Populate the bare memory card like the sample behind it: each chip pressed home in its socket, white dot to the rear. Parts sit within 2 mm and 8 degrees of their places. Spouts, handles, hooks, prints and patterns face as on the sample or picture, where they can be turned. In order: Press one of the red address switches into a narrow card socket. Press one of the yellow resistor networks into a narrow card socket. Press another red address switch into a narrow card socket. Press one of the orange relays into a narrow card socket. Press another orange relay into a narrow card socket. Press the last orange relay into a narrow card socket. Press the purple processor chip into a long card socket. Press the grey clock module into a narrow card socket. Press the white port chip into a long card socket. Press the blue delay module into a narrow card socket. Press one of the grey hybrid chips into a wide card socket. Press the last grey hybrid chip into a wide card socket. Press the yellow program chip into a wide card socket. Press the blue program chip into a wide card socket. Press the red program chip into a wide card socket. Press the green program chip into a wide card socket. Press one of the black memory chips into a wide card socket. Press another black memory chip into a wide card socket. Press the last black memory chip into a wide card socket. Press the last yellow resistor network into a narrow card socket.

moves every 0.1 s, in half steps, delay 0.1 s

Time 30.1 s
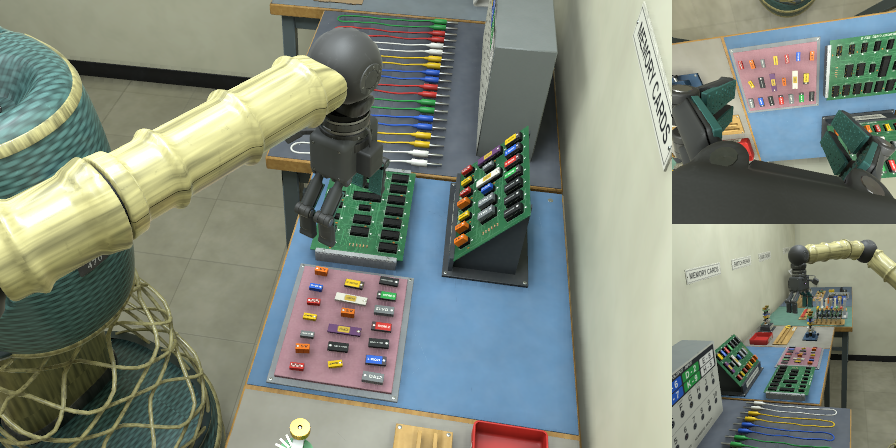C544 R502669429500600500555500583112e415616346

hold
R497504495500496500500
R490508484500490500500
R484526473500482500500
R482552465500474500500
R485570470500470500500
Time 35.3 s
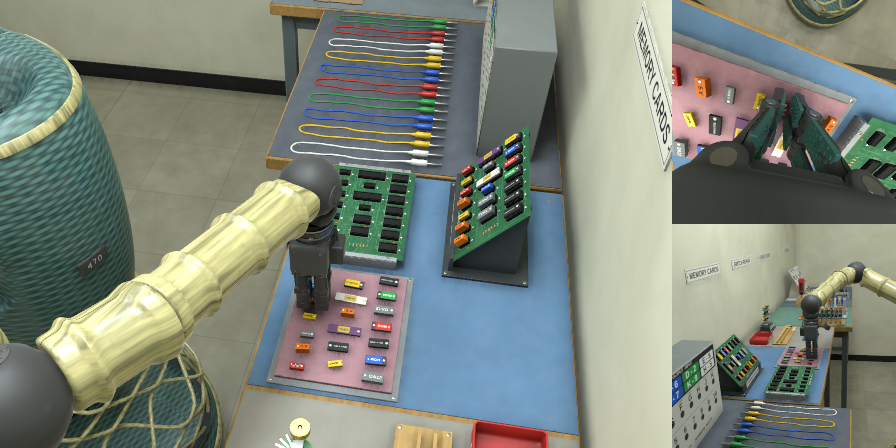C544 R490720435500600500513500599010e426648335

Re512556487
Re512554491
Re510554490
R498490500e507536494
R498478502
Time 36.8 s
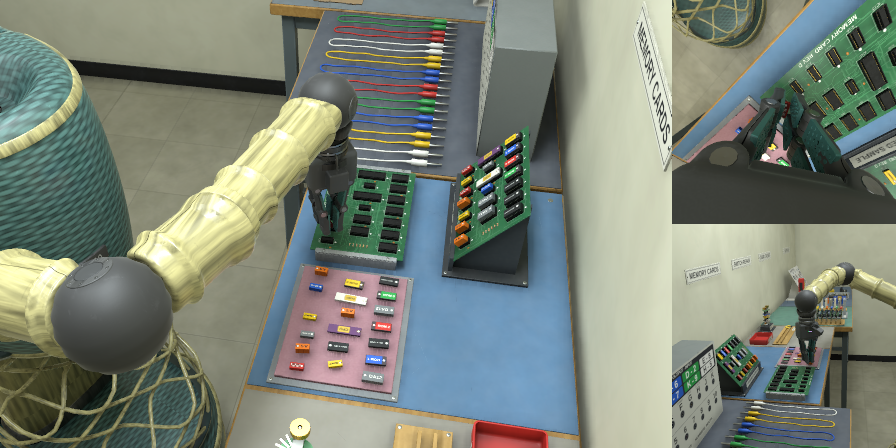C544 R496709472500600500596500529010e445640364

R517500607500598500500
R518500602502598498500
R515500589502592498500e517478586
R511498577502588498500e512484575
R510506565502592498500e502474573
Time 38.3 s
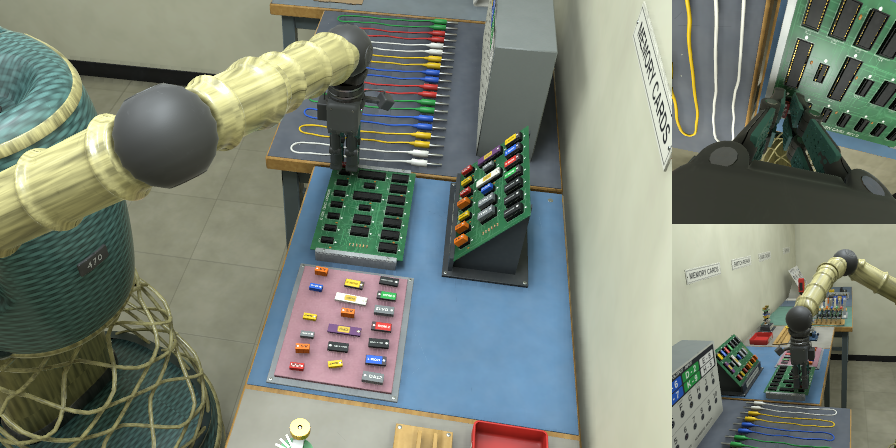C544 R503714514500600500483500401010e452623410

hold
R500506498
R502512498
R500514498
R500516500
R500524500
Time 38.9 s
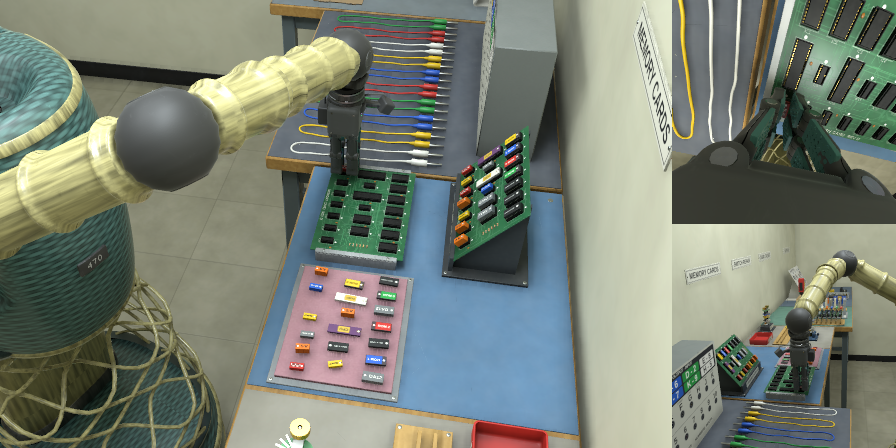C544 R503716514500600500483500401010e452624410

R500534500
R500536500
R500532498
R500514498
R500496498
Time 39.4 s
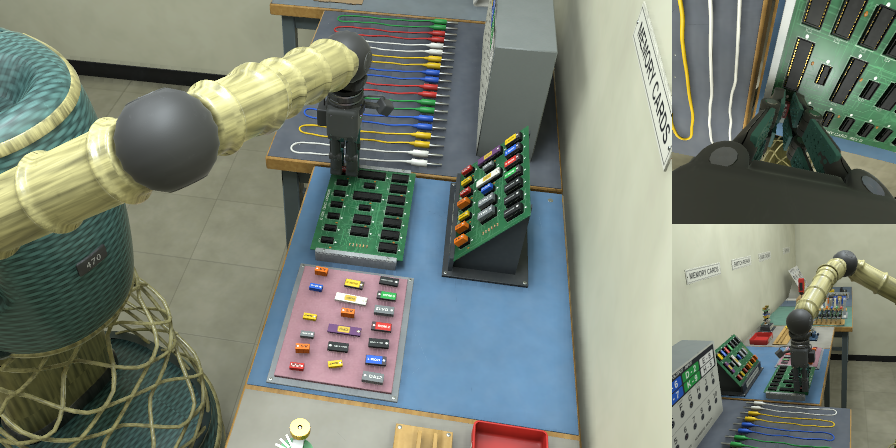C544 R503716514500600501483501401010e452624410

R500492498
hold
hold
R500492498500500500510
R500492498500500500506
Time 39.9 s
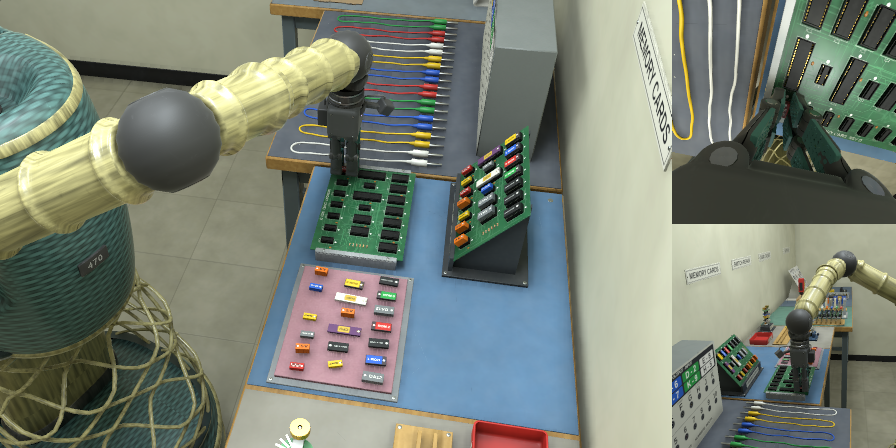C544 R503716514500600500483500401010e452624410

hold
hold
hold
hold
R500492500
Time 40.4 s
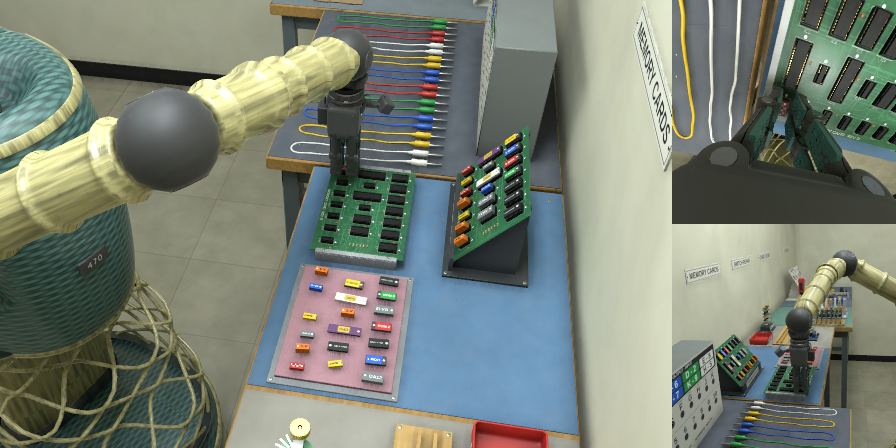C544 R503715513500600500483500401016e452624410

R500478500
R495472479
R489478439
R485486403
R482494381
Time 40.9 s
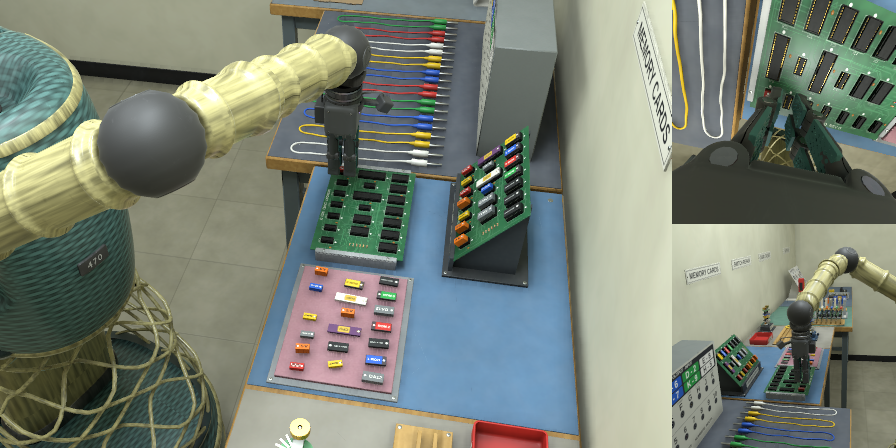C544 R501710501500600500483500401016e448620398

R478498374
R478500372498502500500
R478500372
R478500372
R478500372
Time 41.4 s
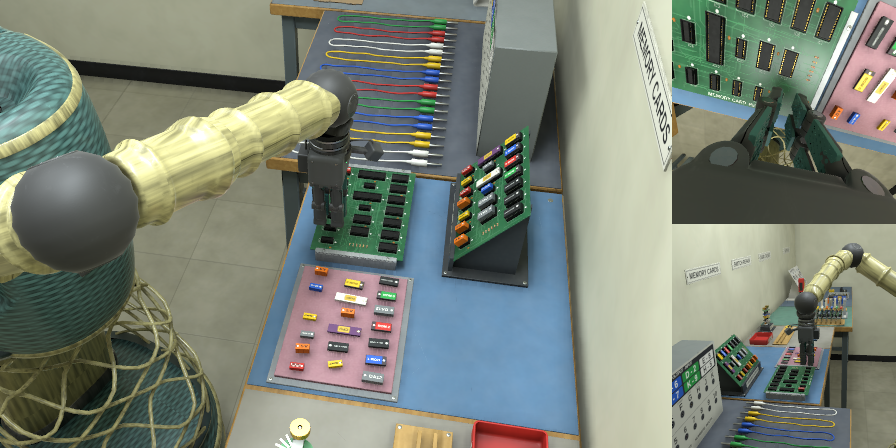C544 R495710466501600500482500402016e434618368

R480500371
R480500380
R482502391498502502500
R486508409
R488518427
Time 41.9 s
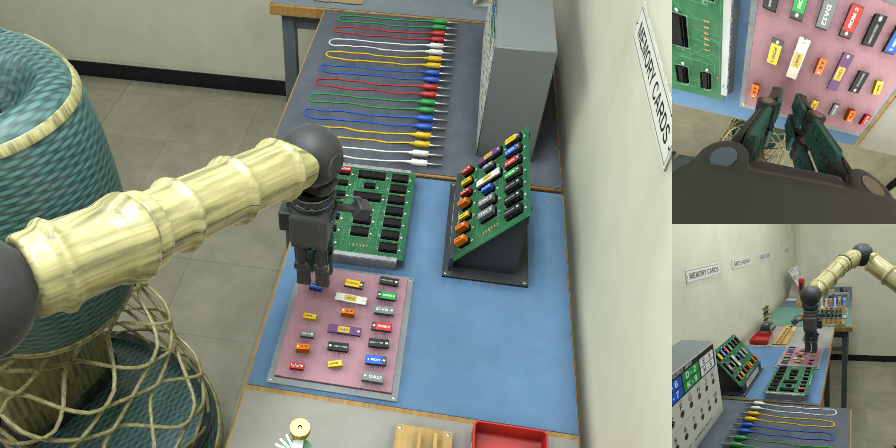C544 R490711435500600500481500402016e417620345

R491526451
R496526474500502500500
R500520490
R499510496
R500504500
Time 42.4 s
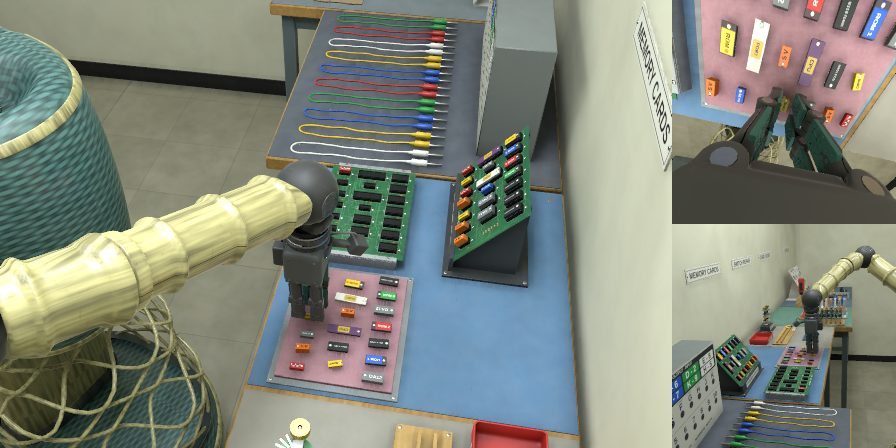C544 R489716428500600500480500402016e414623340

hold
hold
hold
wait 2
R500508500
R500516500
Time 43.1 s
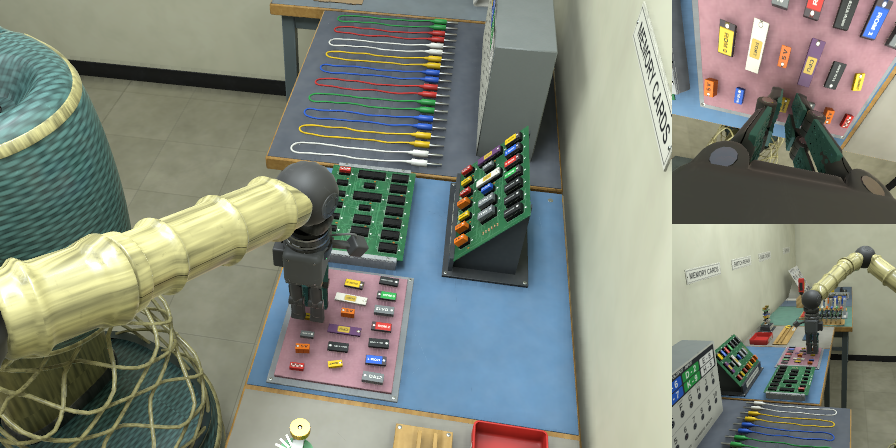C544 R489717428500600500480500402016e415624340

R500518500
R500514500
hold
R500502500500500500484
hold
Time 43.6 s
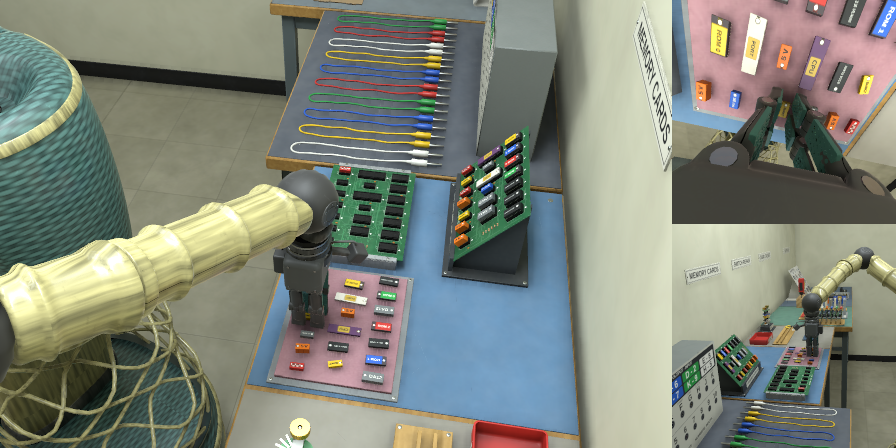C544 R489720427500600500480500402015e416625340

hold
hold
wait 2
R498496500
R498486500
R501472506
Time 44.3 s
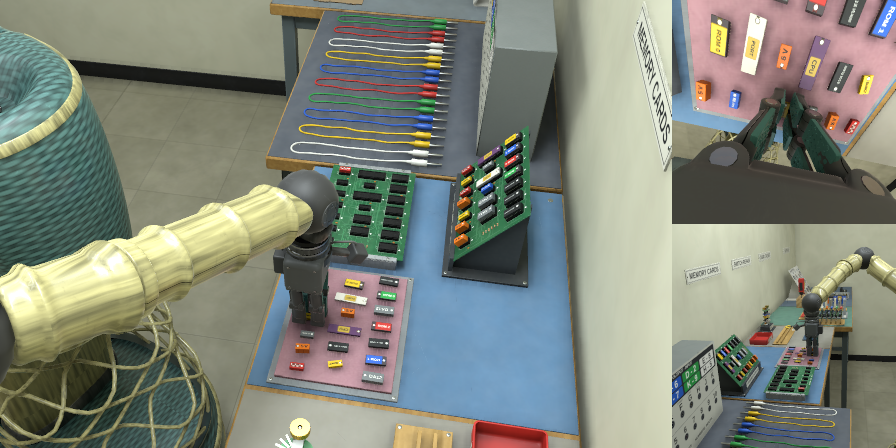C544 R489719427500600500480500402010e415624340

R506458529
R510450557
R515462589498498500500
R518482611
R521496622
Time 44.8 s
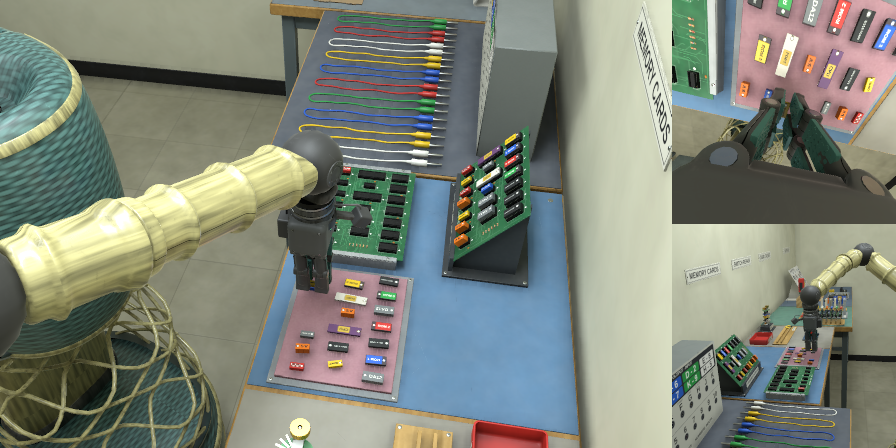C544 R491709439500600500481500402010e420619349

R521498622
R518498621502498498500
R518500621
R520500620e553508593
R519500617
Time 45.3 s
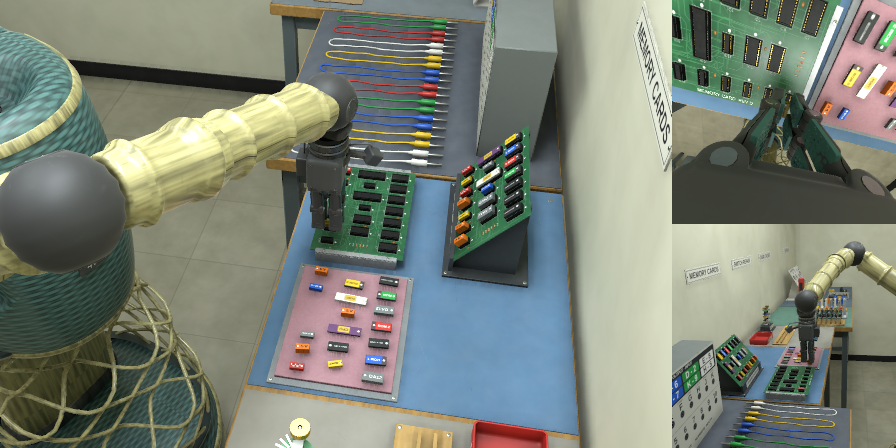C544 R497709476500600499482499402010e439617380

R517500607
R515502597
R513508579502498500500
R511516559
R508520535
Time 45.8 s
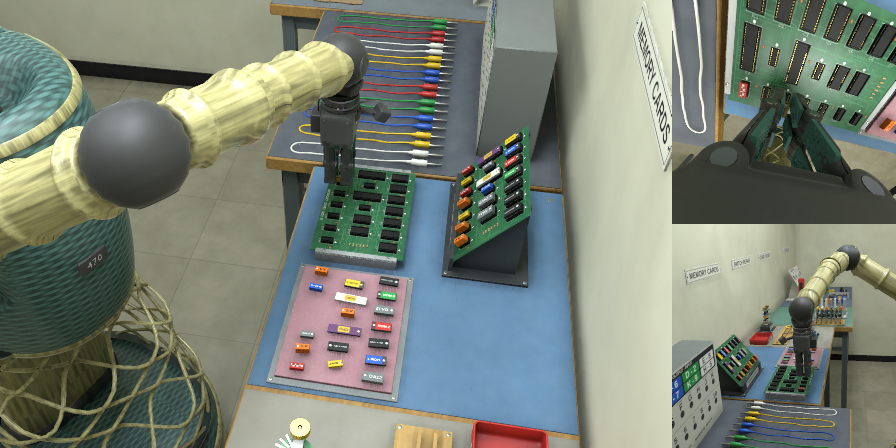C544 R501710501499600499483499402010e447619399

R504518518
R499514506
hold
hold
R500500500
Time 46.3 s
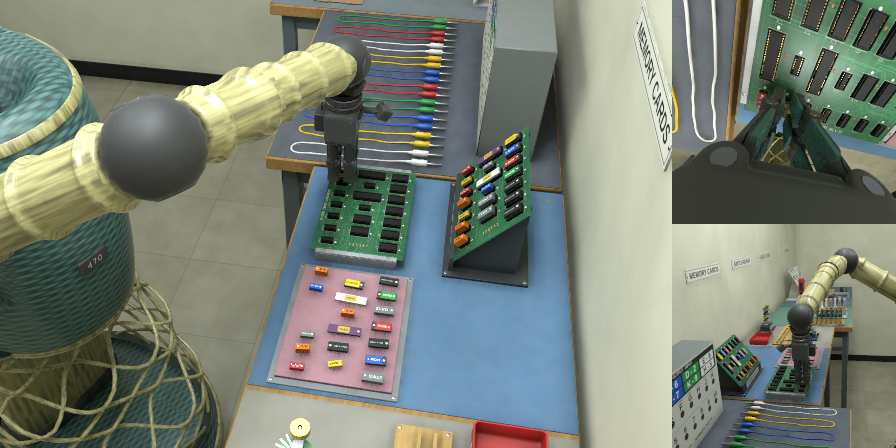C544 R502714506500600500483500401010e450622403

hold
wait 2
R500504500
R500510500
R500514500
R500518498
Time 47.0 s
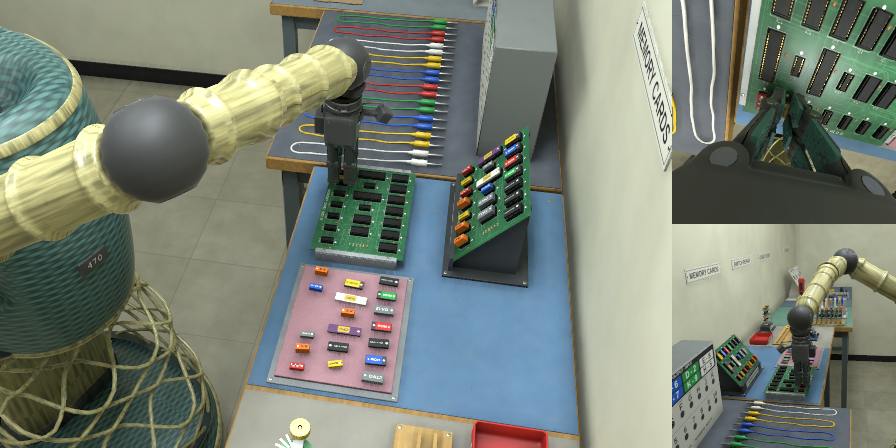C544 R502716506500600500483500401010e450622404

R500524498
R500534500
R500536500
R500534500
R500514500
